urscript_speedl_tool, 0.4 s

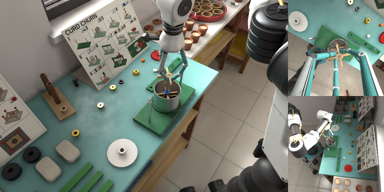R 86 567 573, 0 100 2, 60 -1 80, 15, tips 0 -4 198, 17 9 199, -16 9 199. Base. Camera 1556, 0 76 65, 100 0 0

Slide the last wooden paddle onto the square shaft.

speedl(in_tool([-0.002, -0.002, 0.127, 0.00, 0.00, -0.11]), a=5)
rq_move(255)
set_thumb([0.000, 0.000, 0.000])
set_index([0.000, 0.000, 0.000])
set_middle([0.000, 0.000, 0.000])
set_base([0.000, 0.000, 0.000])
